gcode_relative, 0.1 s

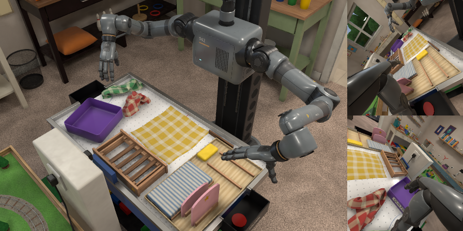R 452 -338 195, -1 1 -100, 83 56 0, 96, tips 17 -13 122, 29 106 123, 6 107 125, -18 107 121. L 489 468 186, 18 0 -98, -15 99 -2, 96, tips 16 26 116, 33 -140 100, 6 -153 101, -22 -147 95. Base. Camera 1115 752 1070, -50 -52 -69, -70 72 -4

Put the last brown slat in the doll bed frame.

T2 G91 G1 X5.0 Y6.3 Z3.1 A-0.2 B-0.4 C0.1 S96.0
